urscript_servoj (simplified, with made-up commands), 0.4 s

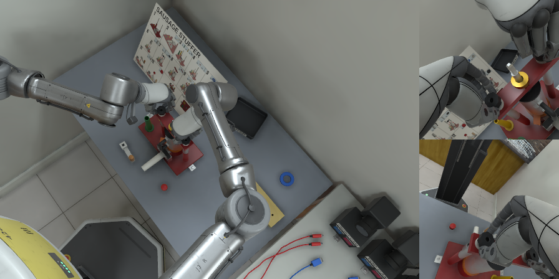R joints 70 21 -71 70 110 -87 -98, 582 13 262, 1 1 -100, -91 41 0, 11, tips 16 33 134, 16 72 135, 7 48 67, -11 47 60. L joints 38 47 -60 115 29 -64 50, 604 144 261, -1 0 -100, -91 42 1, 21, tips 15 -31 134, 26 -70 135, 6 -67 134, -11 -46 60. Torso joints 910. Base. Camera 321 -219 1340, 27 15 -95, 65 -76 7
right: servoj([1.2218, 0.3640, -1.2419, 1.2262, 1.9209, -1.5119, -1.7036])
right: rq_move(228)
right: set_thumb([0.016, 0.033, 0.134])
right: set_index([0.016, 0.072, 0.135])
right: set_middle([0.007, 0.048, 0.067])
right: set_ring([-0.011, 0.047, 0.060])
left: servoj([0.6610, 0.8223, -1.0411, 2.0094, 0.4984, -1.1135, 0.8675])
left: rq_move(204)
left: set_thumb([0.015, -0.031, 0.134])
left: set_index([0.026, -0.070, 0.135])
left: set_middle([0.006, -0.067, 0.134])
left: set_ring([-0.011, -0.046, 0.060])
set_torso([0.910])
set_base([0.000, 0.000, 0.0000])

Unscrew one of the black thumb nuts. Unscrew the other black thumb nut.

right: servoj([1.2985, 0.2095, -1.3249, 1.0669, 1.8439, -1.7906, -2.2125])
right: rq_move(255)
right: set_thumb([0.017, 0.050, 0.129])
right: set_index([0.019, 0.051, 0.128])
left: servoj([0.6033, 0.6076, -0.9847, 1.9758, 0.2036, -1.5866, 1.3602])
left: rq_move(242)
left: set_thumb([0.016, -0.052, 0.128])
left: set_index([0.024, -0.059, 0.132])
left: set_middle([0.007, -0.061, 0.131])
left: set_ring([-0.012, -0.046, 0.060])
set_torso([0.911])
set_base([0.000, 0.000, 0.0001])
